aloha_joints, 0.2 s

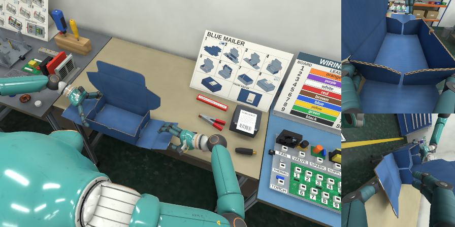R joints 23 66 -24 99 126 -61 -70, 406 -220 879, 7 88 -48, 22 45 86, 61, tips 0 -40 145, 12 38 147, -12 38 146. L joints 47 61 -57 91 135 -46 2, 446 125 835, 3 -88 -47, -100 -3 0, 126, tips 0 95 130, 12 -83 140, -12 -79 143. Torso joints 473. Base. Camera -74 -380 1734, 57 17 -80, 36 -93 5
[0.824, 1.067, -0.988, 1.592, 2.364, -0.806, 0.026, 1.00, 0.000, 0.095, 0.130, 0.012, -0.083, 0.140, -0.012, -0.079, 0.143, 0.410, 1.154, -0.413, 1.730, 2.200, -1.071, -1.229, 0.49, 0.000, -0.040, 0.145, 0.012, 0.038, 0.147, -0.012, 0.038, 0.146, 0.473, 0.000, 0.000, 0.000]

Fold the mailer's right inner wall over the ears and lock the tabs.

[0.824, 1.052, -0.993, 1.577, 2.362, -0.812, 0.022, 1.00, 0.000, 0.080, 0.140, 0.012, -0.079, 0.142, -0.012, -0.053, 0.151, 0.625, 1.114, -0.502, 1.612, 2.211, -1.212, -1.064, 0.48, 0.000, -0.039, 0.145, 0.012, 0.038, 0.147, -0.012, 0.038, 0.146, 0.472, 0.000, 0.000, 0.000]
